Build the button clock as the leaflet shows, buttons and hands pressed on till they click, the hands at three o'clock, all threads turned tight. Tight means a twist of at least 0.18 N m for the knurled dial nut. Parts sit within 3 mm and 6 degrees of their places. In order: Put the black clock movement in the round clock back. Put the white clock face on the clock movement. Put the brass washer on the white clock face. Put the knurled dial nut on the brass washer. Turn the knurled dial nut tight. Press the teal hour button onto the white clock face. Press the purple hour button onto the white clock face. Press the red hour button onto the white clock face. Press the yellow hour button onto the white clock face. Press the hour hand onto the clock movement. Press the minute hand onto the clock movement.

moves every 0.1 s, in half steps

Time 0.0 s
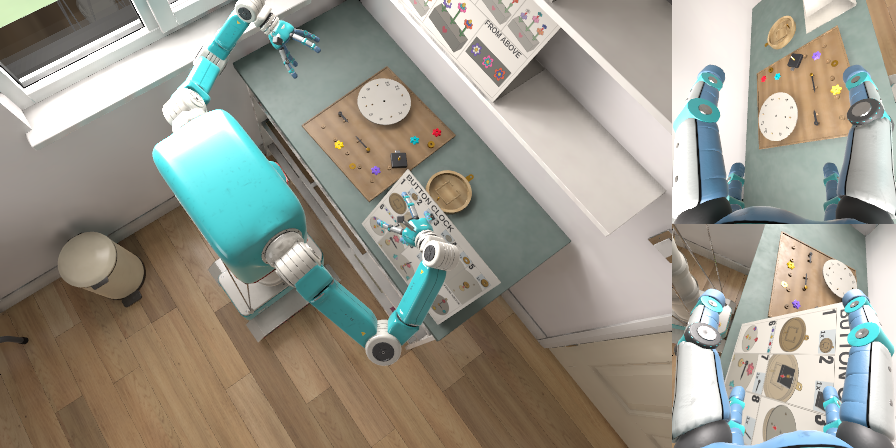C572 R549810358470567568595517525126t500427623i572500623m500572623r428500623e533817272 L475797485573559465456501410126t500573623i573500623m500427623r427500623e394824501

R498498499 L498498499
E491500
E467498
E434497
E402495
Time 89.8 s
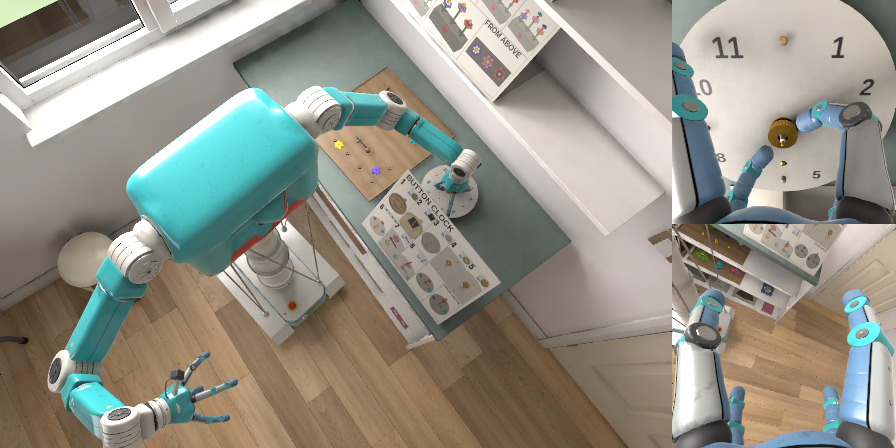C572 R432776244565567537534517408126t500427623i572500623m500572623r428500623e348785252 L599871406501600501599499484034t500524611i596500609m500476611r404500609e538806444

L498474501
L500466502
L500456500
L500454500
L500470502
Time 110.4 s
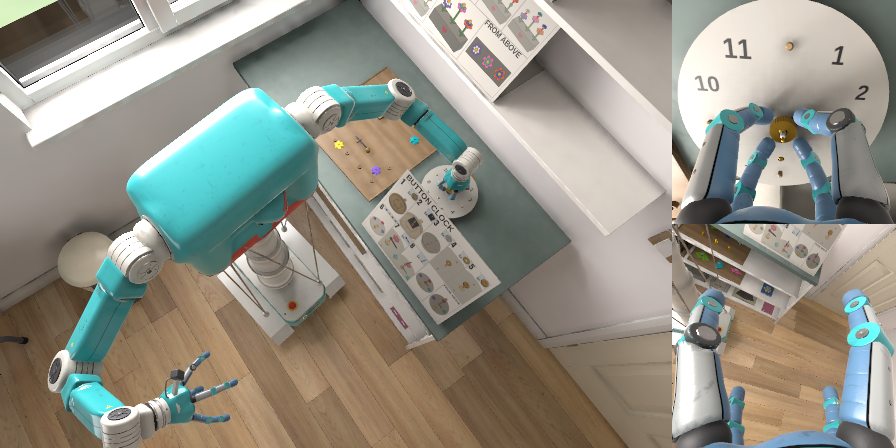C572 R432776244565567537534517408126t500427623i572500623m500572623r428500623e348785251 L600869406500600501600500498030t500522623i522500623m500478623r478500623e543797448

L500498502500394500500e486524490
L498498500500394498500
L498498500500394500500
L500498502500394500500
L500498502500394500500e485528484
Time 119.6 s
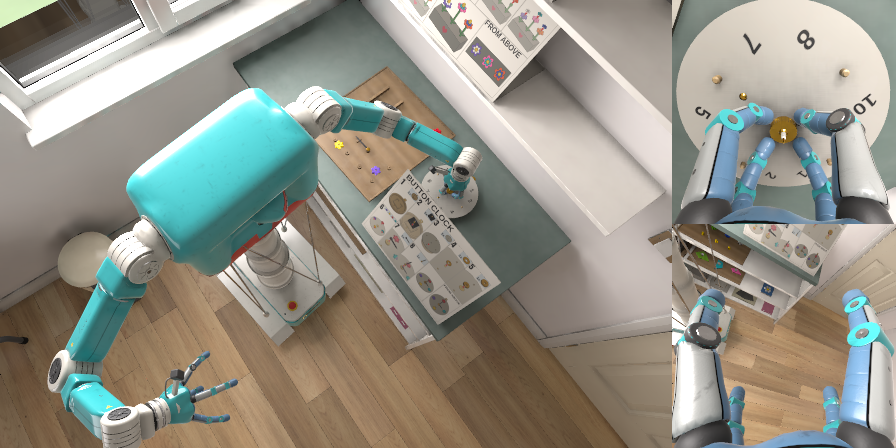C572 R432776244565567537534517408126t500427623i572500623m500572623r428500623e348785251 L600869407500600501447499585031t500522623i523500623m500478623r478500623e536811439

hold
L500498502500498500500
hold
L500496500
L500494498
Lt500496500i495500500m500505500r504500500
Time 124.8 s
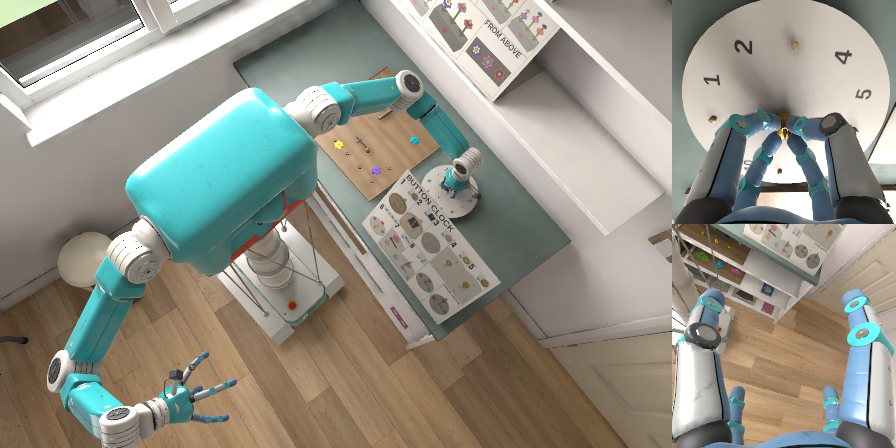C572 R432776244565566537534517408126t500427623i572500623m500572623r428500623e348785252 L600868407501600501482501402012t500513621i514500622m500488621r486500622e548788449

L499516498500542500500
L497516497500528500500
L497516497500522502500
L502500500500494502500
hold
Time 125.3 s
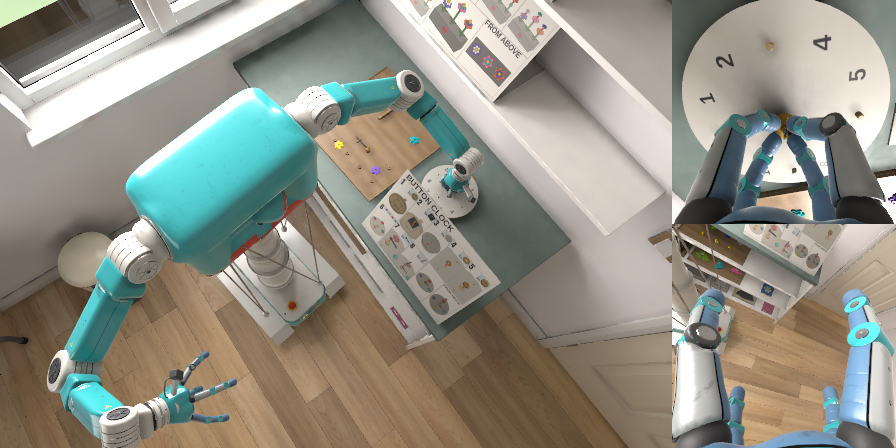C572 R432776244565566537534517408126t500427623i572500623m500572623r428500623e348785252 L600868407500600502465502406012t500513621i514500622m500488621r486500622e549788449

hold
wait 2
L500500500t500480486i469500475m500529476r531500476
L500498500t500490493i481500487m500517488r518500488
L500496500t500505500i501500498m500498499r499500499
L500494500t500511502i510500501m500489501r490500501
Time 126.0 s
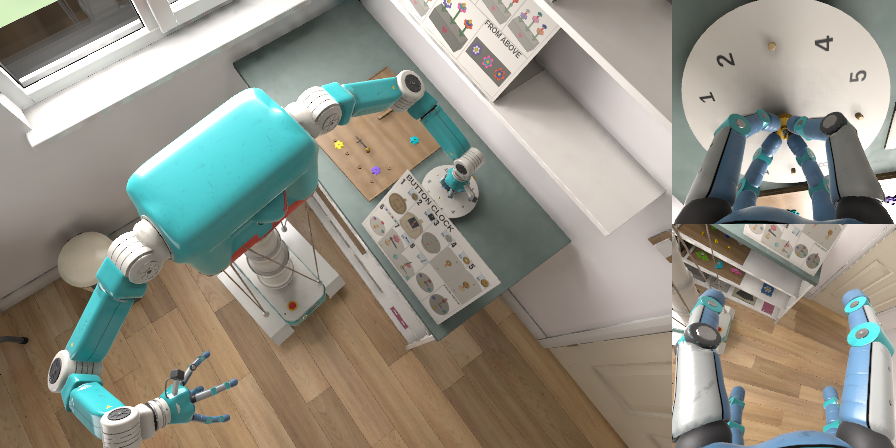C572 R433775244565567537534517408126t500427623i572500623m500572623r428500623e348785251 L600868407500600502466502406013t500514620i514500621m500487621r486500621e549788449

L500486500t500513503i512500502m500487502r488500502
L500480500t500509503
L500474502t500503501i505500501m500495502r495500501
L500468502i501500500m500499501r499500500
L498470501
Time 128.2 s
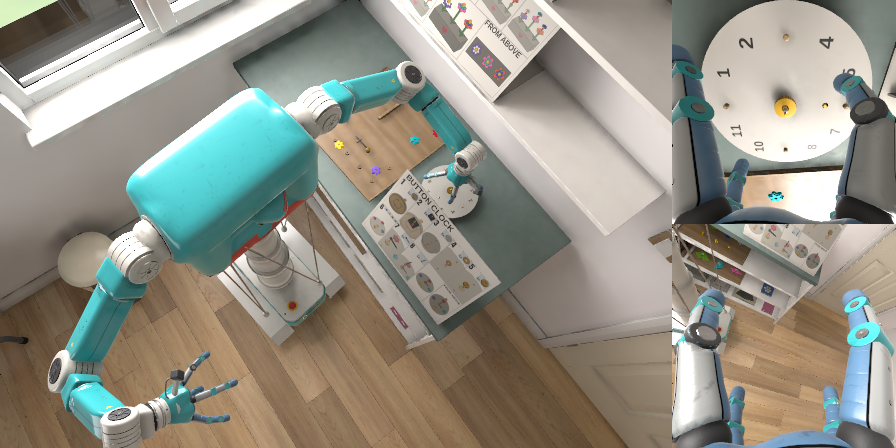C572 R432776244565567537534517408126t500427623i572500623m500572623r428500623e348785252 L600860409501600502485502401111t500562624i593500612m500438623r404500609e548783453

L489498522498440500500t500494500m500511500e485504519
L489498520500440500500t500495500m500512500e484506517
L489500520500440498500t500495500m500513500
L489500520499440496500t500494500m500512499
L487498520499440496500t500493500m500512496
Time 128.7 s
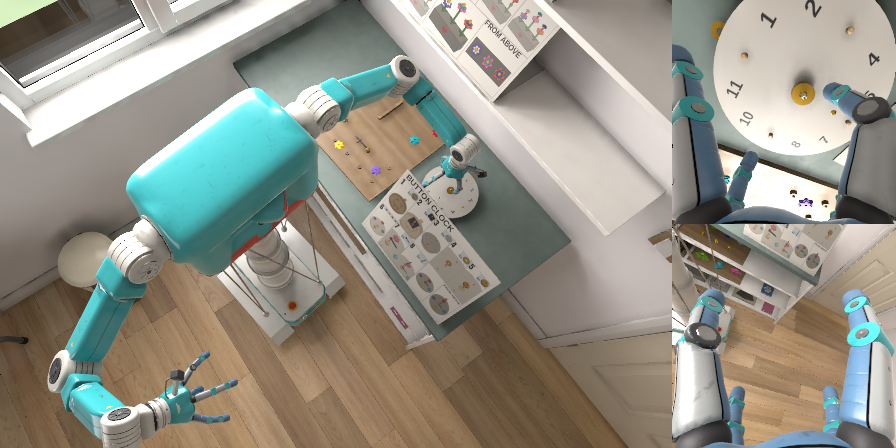C572 R432776244565567537534517408126t500427623i572500623m500572623r428500623e348785252 L597861414502600501541500409086t500553623i593500612m500453623r404500609e544783459

L487496520499442496500t500492500m500512492
L489496520497442495500t500492500m500513489
L489498520498440493500t500492498m500512492
L487498520498440493500t500492495m500506495e477510519
L487496521497440495500t500490492m500504498e477510519
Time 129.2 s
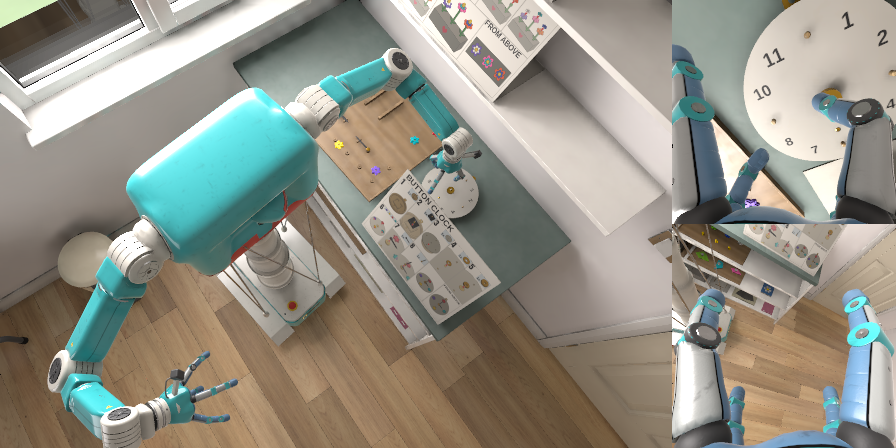C572 R432776244565567537534517408126t500427623i572500623m500572623r428500623e348785252 L593860419507600502584495445056t500541622i593500612m500471612r404500609e539783464

L486498523497440497500t500489489m500503499
L486498525495440497500t500489492
L483498527494440499500t500492497m500504499
L482498531496440499500t500494500i502500498m500515493r503500503
L481500535496440499500t500504502i504500497m500501500r499500500
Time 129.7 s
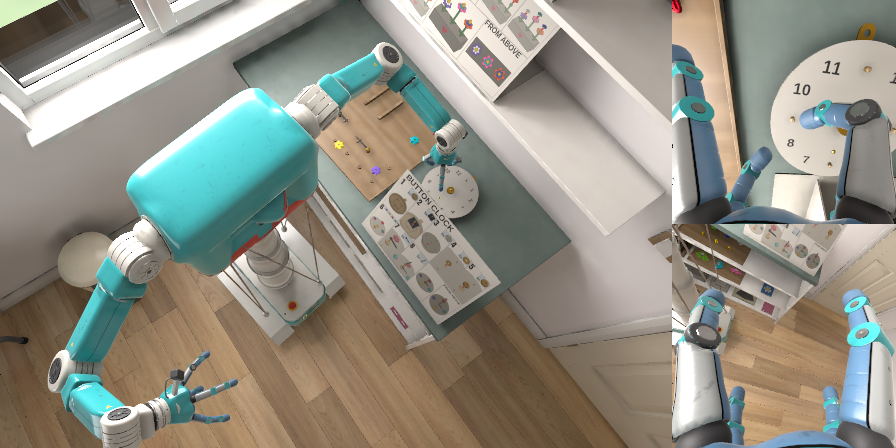C572 R432775244565567537534517408126t500427623i572500623m500572623r428500623e348785251 L589860427509600502600491500036t500527612i592500612m500477610r404500609e532784470

L479500536496440499500t500502499
L476500540496442499500t500496497m500497502r499500499
L475502543496442499500t500497498m500496502r499500499
L474502547496440499500
L471502555496440501500i502500498e452512521
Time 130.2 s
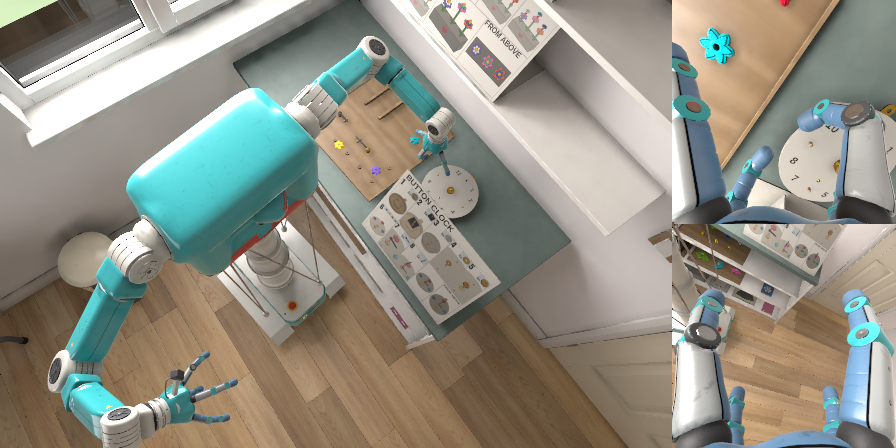C572 R432776244565567537534517408126t500427623i572500623m500572623r428500623e348785251 L583861438509600503583491555036t500525611i595500610m500476611r405500610e522785476

L467506560496442501500r498500498
L463510569495444505500m500499500
L462516575494450509500
L469528562496466509500
L478534540496482507500
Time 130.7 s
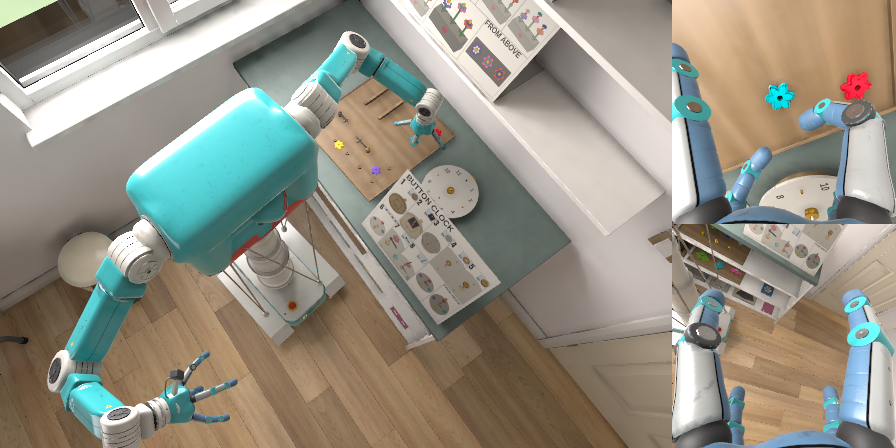C572 R432775244565566537534517408126t500427623i572500623m500572623r428500623e348785252 L573865456502600501549498587038t500526611i594500610m500474611r405500610e509787481

L489522520
hold
hold
hold
L500512498500500502500
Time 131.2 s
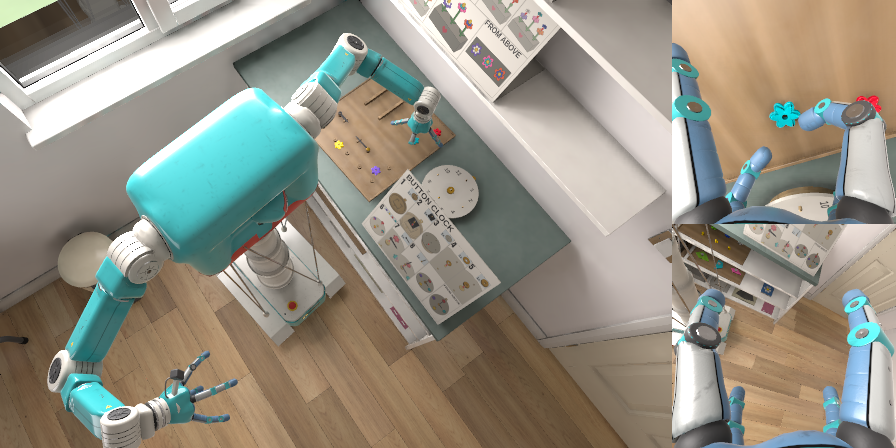C572 R432775244565566537534517408126t500427623i572500623m500572623r428500623e348785252 L572869458501600500547500588039t500526611i594500610m500474611r405500610e508788481

L502526499501500502500
L502530499
L500528500500500500500
L500522500
L498518500
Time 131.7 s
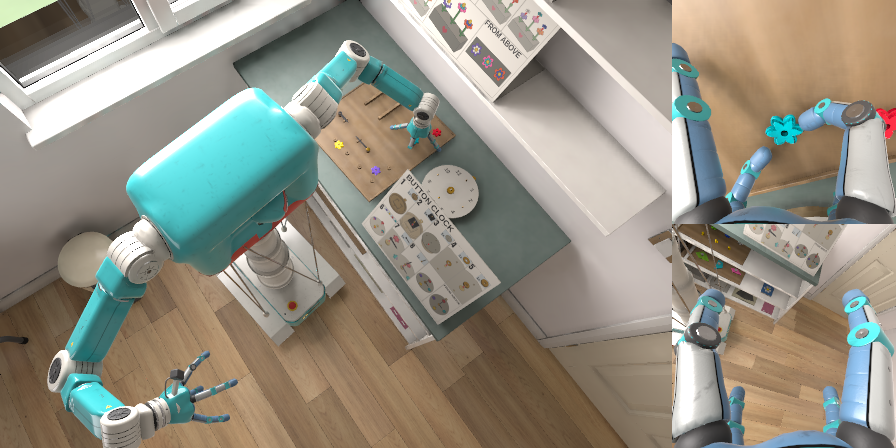C572 R432775244565566537534517408126t500427623i572500623m500572623r428500623e348785252 L572877458500600500547500589039t500526611i594500610m500474611r405500610e510793478

L500512500
L500508500
hold
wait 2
Lt500495500m500505500
hold
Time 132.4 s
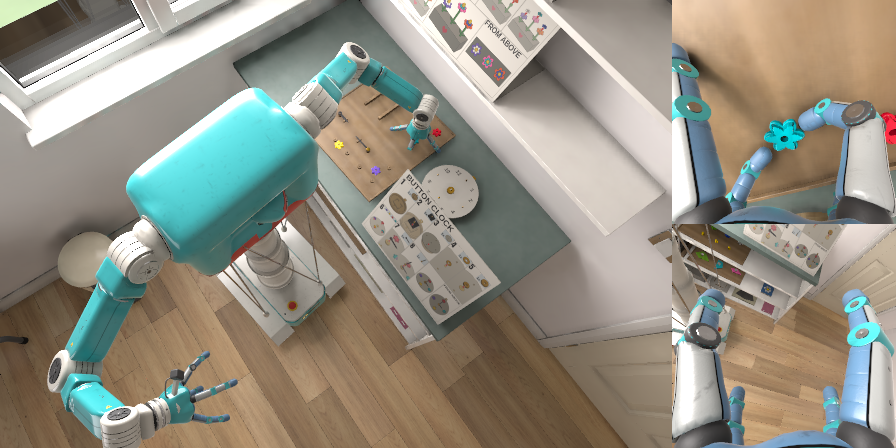C572 R432776244565566537534517408126t500427623i572500623m500572623r428500623e348785252 L572878458500600500547500588037t500525611i594500610m500475611r405500610e510794477

hold
Lt500497500m500505500
Lt500497501
Lm500504501
Lt500501500m500501500r499500499
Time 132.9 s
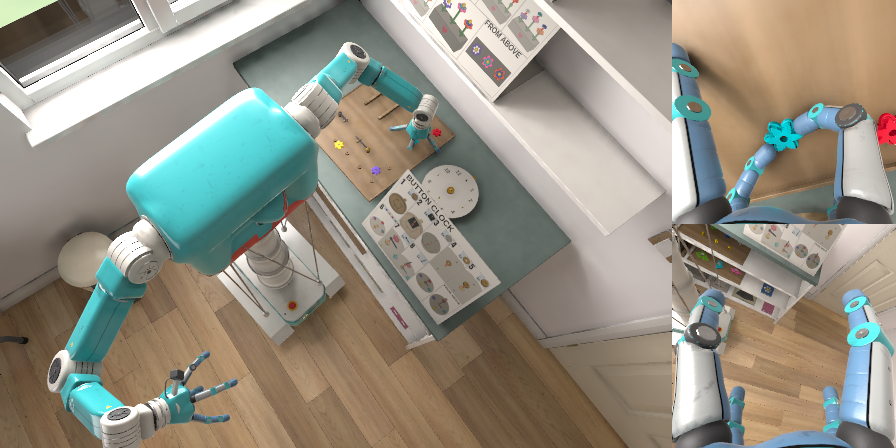C572 R432776244565566537534517408126t500427623i572500623m500572623r428500623e348785252 L572878458500600500547500588027t500520611i594500610m500480611r405500610e510794477

Lt500500498i499500500m500504497r501500500
Lt500499498i498500502r503500502
Lt500498499i497500502m500504498r503500503
Li497500502m500503499
L500500502t500497499r503500502
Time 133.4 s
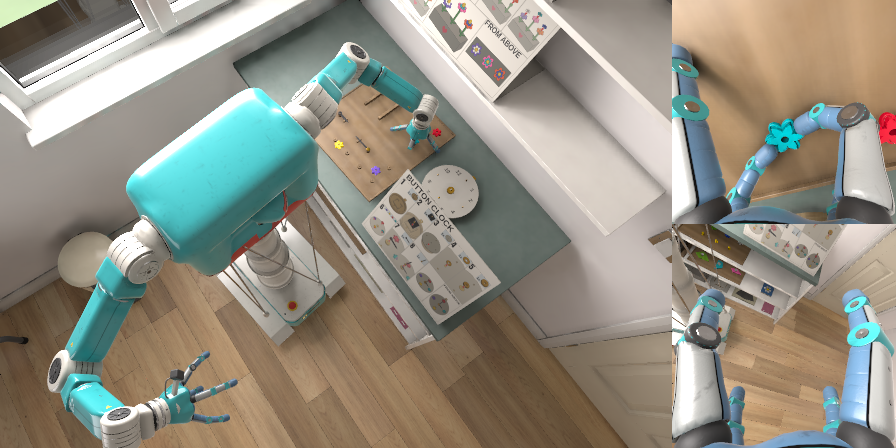C572 R432776244565566537534517408126t500427623i572500623m500572623r428500623e348785252 L572878458500600500547500588026t500521610i593500612m500482610r407500611e510794477

Li495500504m500504499r504500503
L500494502
L500484502i495500504r505500504
L500468500
L500450498500502500500t500497499r505500504
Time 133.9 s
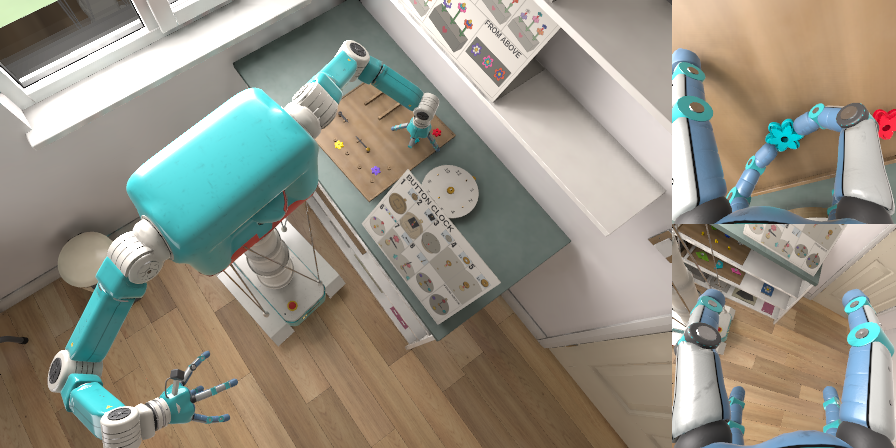C572 R432776244565567537534517408126t500427623i572500623m500572623r428500623e348785252 L572875458500600500547500588026t500521611i588500615m500482611r410500614e509792479

L506436491501506496500t500498499m500503498r502500501
L519424480503514488500r500500499
L532434469507522479500r498500498
L543458457512528468500
L554476445510534465500
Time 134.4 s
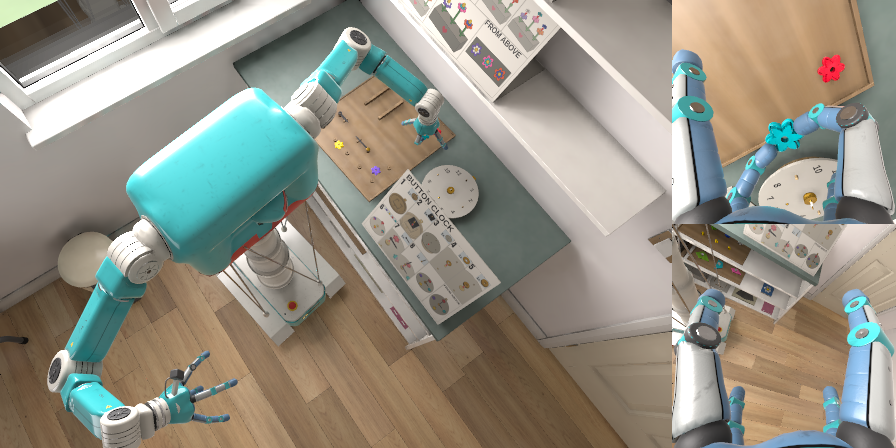C572 R432775244565567537534517408126t500427623i572500623m500572623r428500623e348785252 L579859452516599505559487579026t500521611i588500616m500482611r414500617e510784482

L563484435509540471500
L563490427509544480500
L556494421507546489500
L549494415507546496500
L542496409507546498500
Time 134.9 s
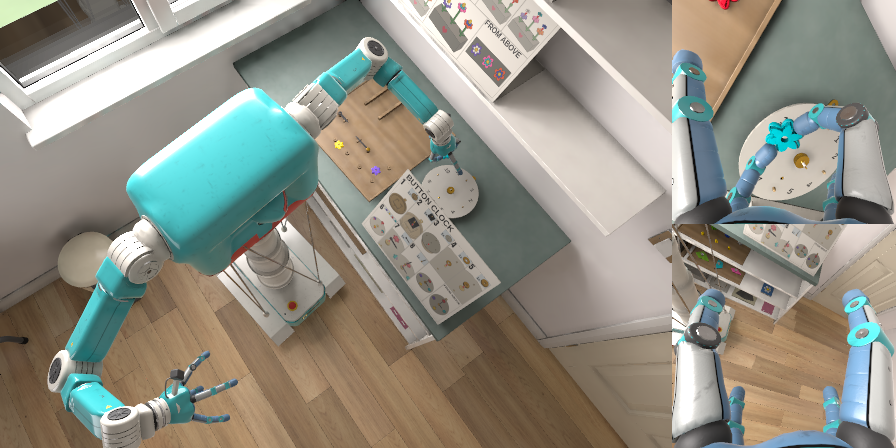C572 R432775244565567536534517408126t500427623i572500623m500572623r428500623e348785252 L596857431533594501583470547026t500521611i588500616m500482611r414500617e524786474

L537498406508548500500
L535500406509550504500
L535502412510550511500
L532506417510546519500
L528510424512544526500
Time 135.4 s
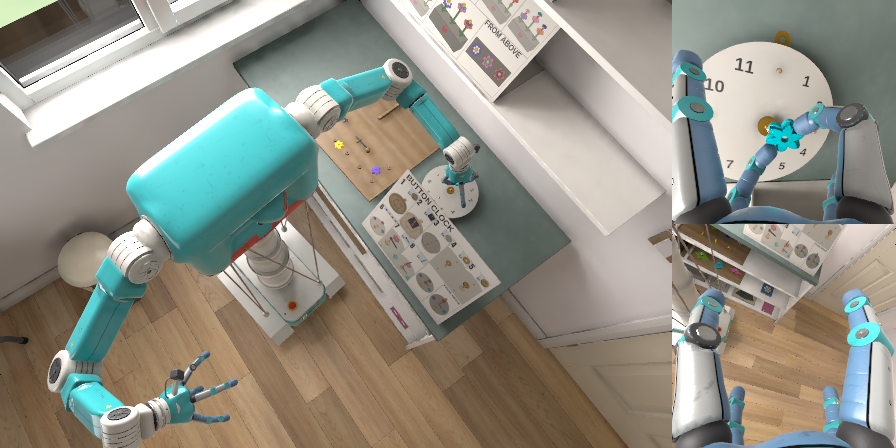C572 R432775244565566536534517408126t500427623i572500623m500572623r428500623e348785252 L606858406524597496597476503026t500521611i588500616m500482611r414500617e542789457

L526514434513542532500
L524520444509536531500
L518530457507528522500
L508528473505518512500
L502514490
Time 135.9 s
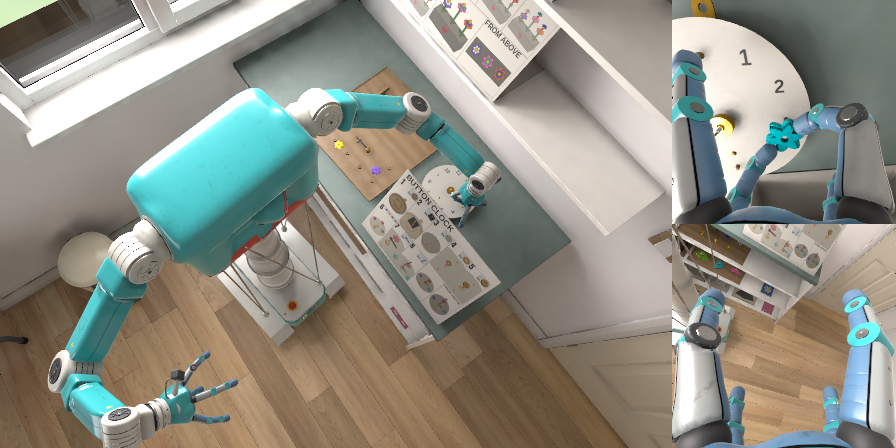C572 R433776243565567537534517408126t500427623i572500623m500572623r428500623e348785252 L611865392500600501596500472026t500521611i588500616m500482611r414500617e554793433

L500500500500502500500
hold
hold
L498498500500508500500
L498496501500516500500
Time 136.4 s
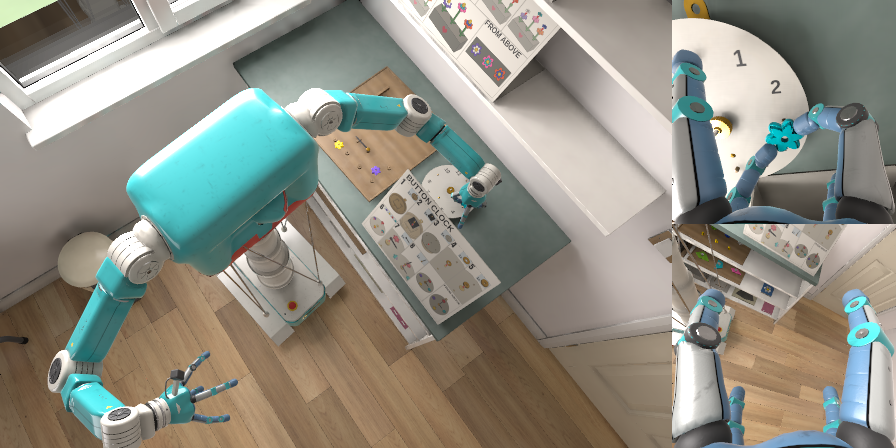C572 R432776244565567537534517408126t500427623i572500623m500572623r428500623e348785252 L611866392500600501595500469026t500521611i588500616m500482611r414500617e554793432

L498494501500520500500
L496494499500520500500
L496496499500512500500
L500496500
hold
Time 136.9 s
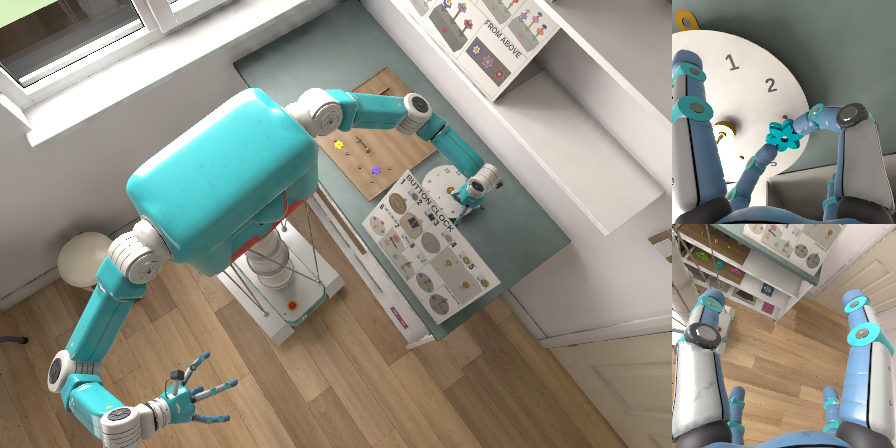C572 R432776244565567537534517408126t500427623i572500623m500572623r428500623e348785252 L610865392500600502590501457026t500521611i588500616m500482611r414500617e554792433

hold
L498504501498502500500
L496512501
L496520501498502500500i501500499m500502499r495500496
L498522500
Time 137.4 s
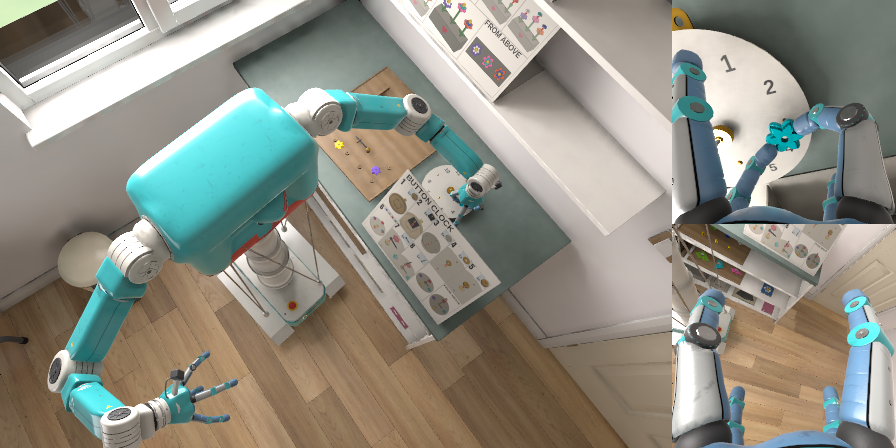C572 R432776244565567537534517408126t500427623i572500623m500572623r428500623e348785252 L610868392500600500590500456026t500521611i588500616m500481611r414500617e553794432

L502516500r494500496
L502508500t500499500
L498506501i501500499r495500496
L496506499i502500499
L498504500r496500497
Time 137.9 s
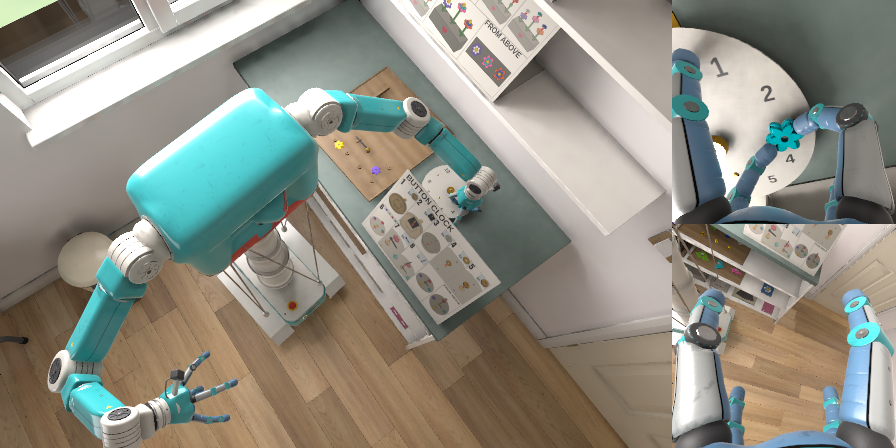C572 R432776244565567537534517408126t500427623i572500623m500572623r428500623e348785252 L610872392500600500590500456026t500521611i589500614m500481611r411500614e553795431

L500502500m500501500r497500498
Lt500499500i499500500r499500499
Lt500501500i500500499m500499500r501500501
Lt500503500i500500499m500498500
Lt500504500i499500500m500496500r501500501
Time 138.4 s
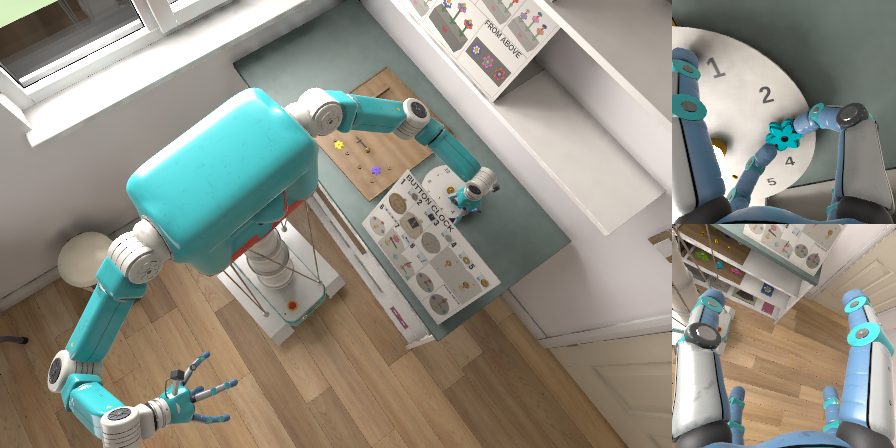C572 R432776244565567537534517408126t500427623i572500623m500572623r428500623e348785252 L610872392500600500590500456028t500522611i590500613m500481611r409500613e553795430

Li499500501
Lt500501500i502500499m500497500r498500498
Li504500498m500498500r496500496
Li505500496r496500497
L500492502i504500496r494500494
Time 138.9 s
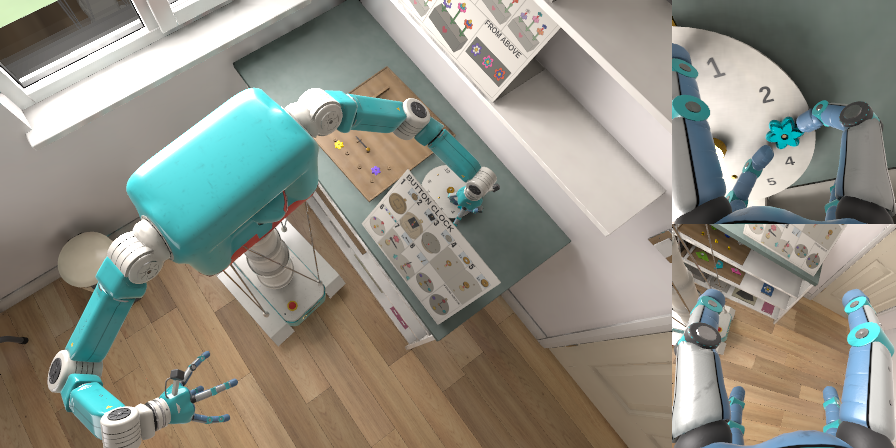C572 R432776244565567537534517408126t500427623i572500623m500572623r428500623e348785252 L610872392500600500590500456034t500524611i594500611m500477611r409500613e553795430

L500488502r495500495
L500488500i502500498r497500497
L500490500i502500498r497500497
Li502500498r494500495
hold
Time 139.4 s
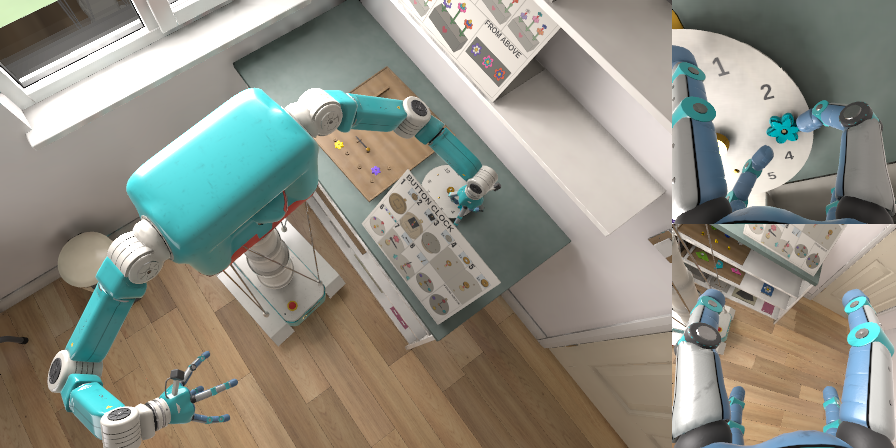C572 R432776244565567537534517408126t500427623i572500623m500572623r428500623e348785252 L610870392500600500590500456034t500524611i591500613m500476611r407500611e553794431

Li502500498
Lr498500498
Lt500496500i506500495m500504500
Lt500491500m500508500
Lt500494497i505500496m500509495r501500500
Lt500499500i503500497m500503500r498500499
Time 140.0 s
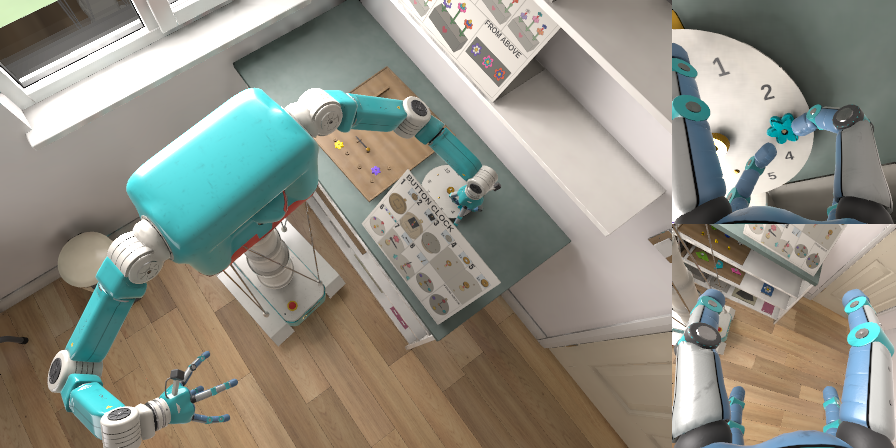C572 R432776244565567537534517408126t500427623i572500623m500572623r428500623e348785252 L610870392500600500590500456022t500518611i595500610m500482611r406500610e553794431

Lt500497500m500505500
Lt500498501m500502502
Lt500497501m500503501
Lt500498498m500505497
Lt500490493i501500499m500515489r504500503
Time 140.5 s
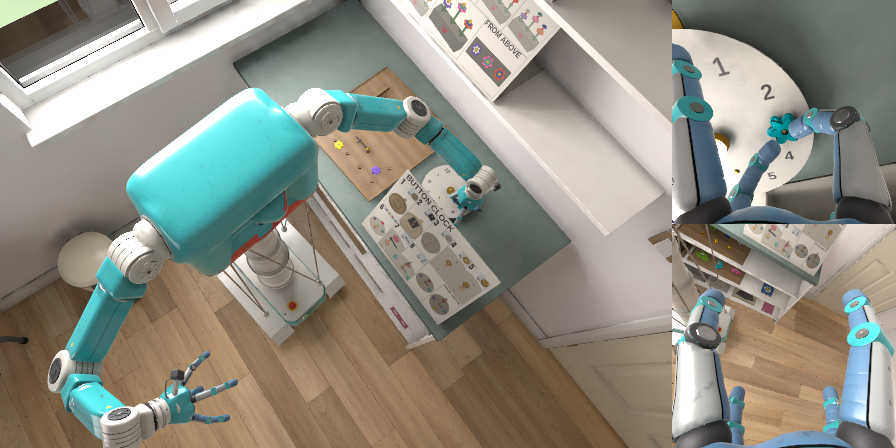C572 R432776244565567537534517408126t500427623i572500623m500572623r428500623e348785252 L610870392500600500590500456015t500515611i593500611m500487611r404500609e553795431

Lt500498499i503500497m500503498r500500501
Lt500495498i501500499m500508496r503500503
L500502500t500504504i502500498m500492506r498500498
L500508500
L500510500t500503503i502500498
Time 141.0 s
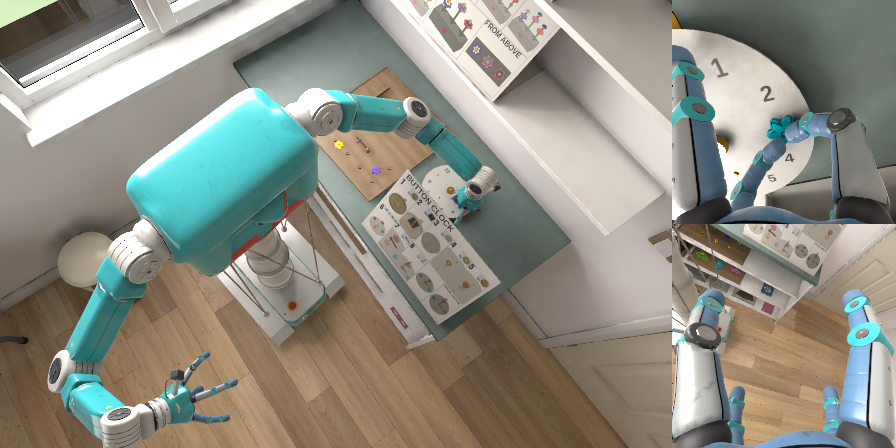C572 R432776244565567537534517408126t500427623i572500623m500572623r428500623e348785252 L610871392500600500590500456008t500512610i591500613m500491609r405500610e553795430

L498508500i502500498
L498508500
L498510501m500498502
Lt500502502i504500497
Lt500502503m500498503
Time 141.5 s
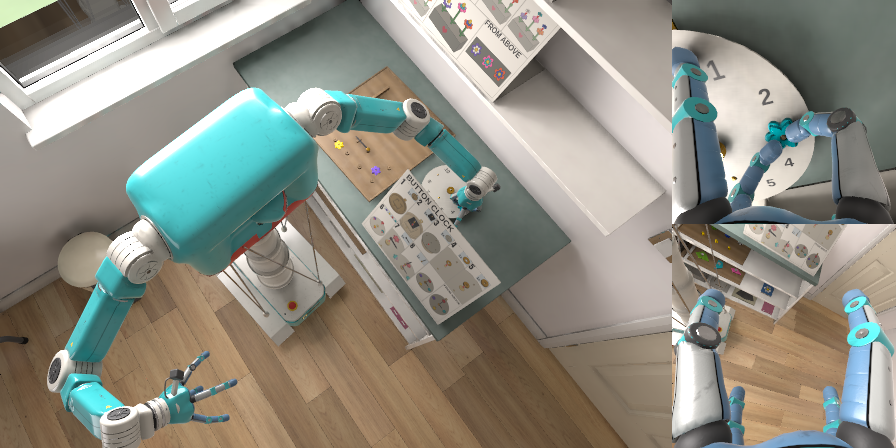C572 R432776244565566537534517408126t500427623i572500623m500572623r428500623e348785252 L610872392501600500590499456010t500512609i590500614m500488609r404500608e553795430

Lt500503503m500497503
Li503500497
Lt500506504i503500497m500494504
L498494501t500509504i503500497m500491504
L498478501t500508504i502500498m500492504
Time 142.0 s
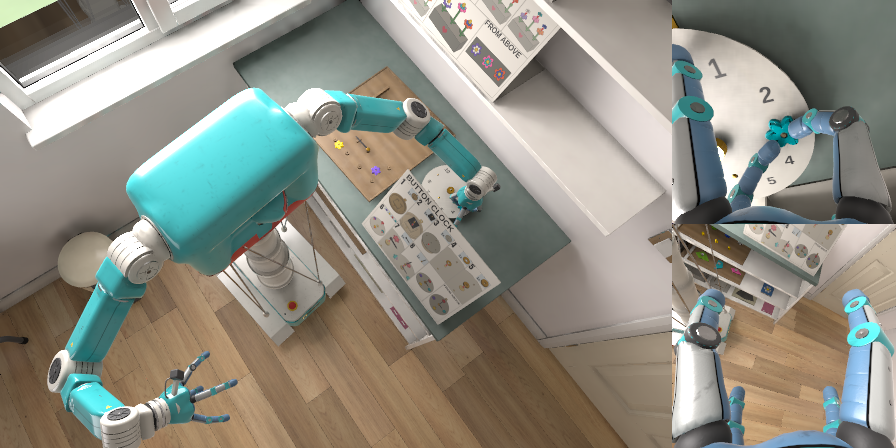C572 R432776244565566537534517408126t500427623i572500623m500572623r428500623e348785252 L610871392500600500590500456020t500517612i593500611m500483612r404500608e553795430

L498464501t500515503m500487502
L496454501t500509499m500491499e500490518
L489452514492502490500t500505498i502500498m500494498
L477454527479506476500i502500498
L471458536471506466500i502500498
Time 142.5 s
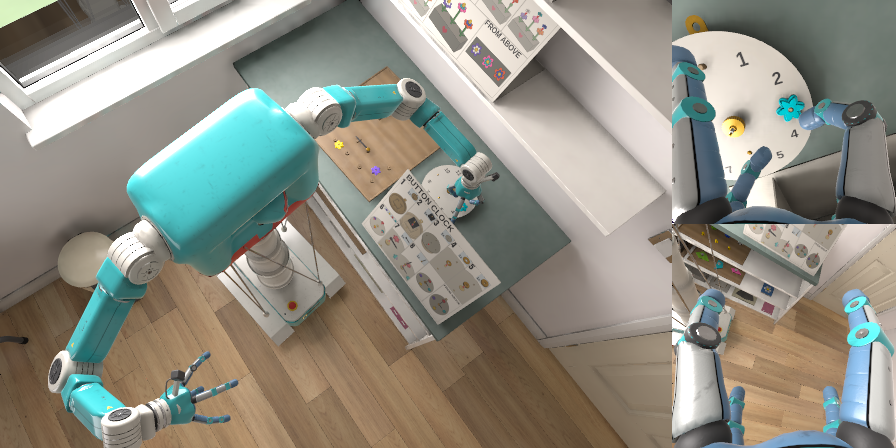C572 R433776244565567537534517408126t500427623i572500623m500572623r428500623e348785251 L607860395512599490587484454039t500526612i591500613m500474611r404500608e550791444

L468462538468506462500
L469464536467506459500
L468466538467506457500
L465466545472506454500e399494587
L456462553477504451500e383508577
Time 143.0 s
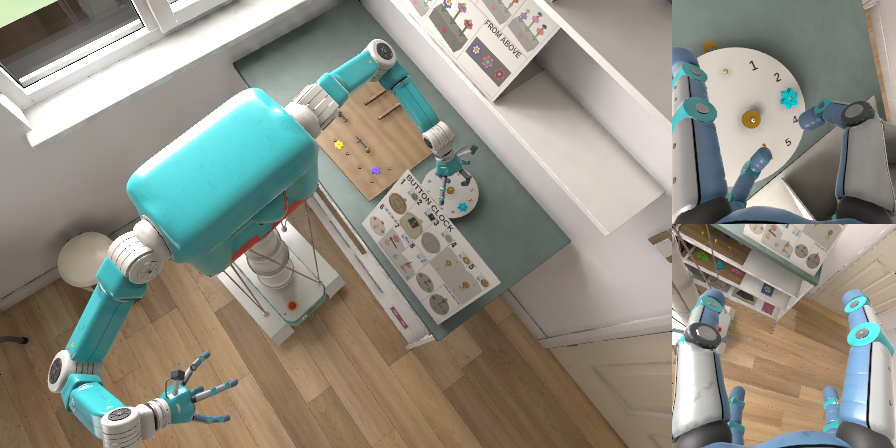C572 R433776244565567537535517408126t500427623i572500623m500572623r428500623e348785251 L599850405548579462568439460039t500526612i590500614m500474611r404500608e528784473

L445462565488504456500e373508566
L433464573501504461500e366510552
L427472575513504470500e360518534
L421484574522502478500e357526515
L414500566527502484500e359530497
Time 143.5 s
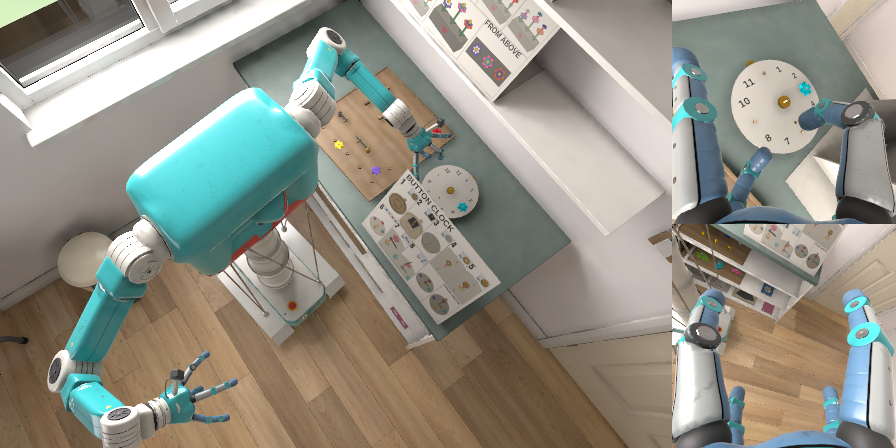C572 R432775244565567537534517408126t500427623i572500623m500572623r428500623e348785251 L579842424568565465546426452039t500526612i590500614m500474611r404500608e491788485

L409514554528504488500e361532481
L407528537529506501500e379530471
L405540518530506513500e406526465
L416544500528508527500e456516479
L430542492525508541500e510502500
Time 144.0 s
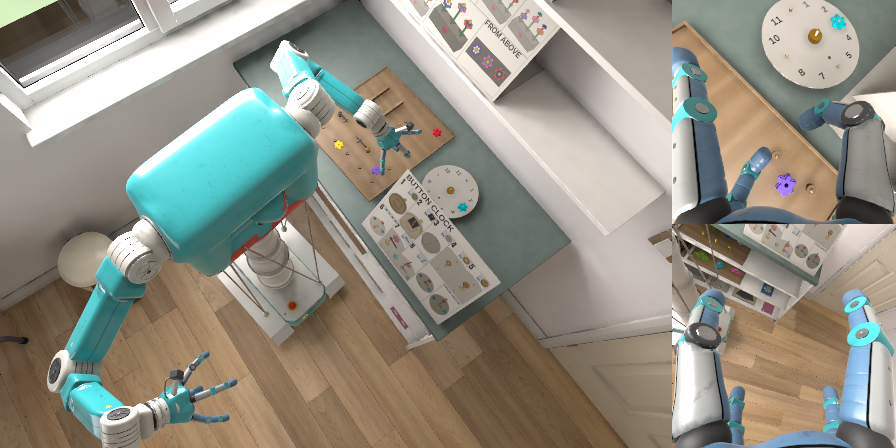C572 R432776244565566537534517408126t500427623i572500623m500572623r428500623e348785251 L554851430558579480549447431039t500526612i590500614m500474611r404500608e464794479

L443538488523508549500
L452536486523508551500
L456536487521506550500
L457536490519506550500
L461538493518508545500
